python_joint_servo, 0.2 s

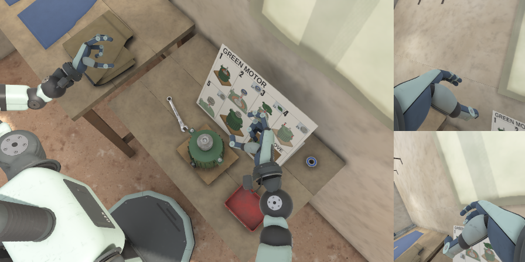R joints 132 58 37 109 -22 -16 -5, 527 -111 456, -8 96 -25, 96 14 22, 37, tips 13 5 97, 13 73 96, 5 37 62, -9 34 55. L joints 70 111 72 140 -46 15 -51, 428 350 380, 80 -58 -16, -59 -69 -41, 67, tips 13 1 104, 20 -78 105, 5 -80 105, -8 -34 56. Torso joints 768. Base. Camera 317 -271 1136, 17 30 -94, 75 -66 -8
right.servo_j([2.305, 1.010, 0.646, 1.895, -0.379, -0.277, -0.087])
right.gripper.move(0.037)
right.move_thumb(0.013, 0.005, 0.097)
right.move_index(0.013, 0.073, 0.096)
right.move_middle(0.005, 0.037, 0.062)
right.move_ring(-0.009, 0.034, 0.055)
left.servo_j([1.215, 1.931, 1.249, 2.452, -0.800, 0.257, -0.893])
left.gripper.move(0.067)
left.move_thumb(0.013, 0.001, 0.104)
left.move_index(0.020, -0.078, 0.105)
left.move_middle(0.005, -0.080, 0.105)
left.move_ring(-0.008, -0.034, 0.056)
torso.move(0.768)
base.move(0.000, 0.000, 0.000)

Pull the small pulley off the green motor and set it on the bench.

right.servo_j([2.266, 0.970, 0.594, 1.785, -0.436, -0.495, -0.285])
right.gripper.move(0.025)
right.move_thumb(0.014, 0.015, 0.090)
right.move_index(0.014, 0.064, 0.091)
right.move_ring(-0.008, 0.034, 0.055)
left.servo_j([1.233, 1.815, 1.334, 2.435, -0.617, 0.356, -0.889])
left.gripper.move(0.047)
left.move_thumb(0.013, -0.010, 0.105)
left.move_index(0.020, -0.074, 0.106)
left.move_middle(0.005, -0.074, 0.105)
left.move_ring(-0.008, -0.034, 0.055)
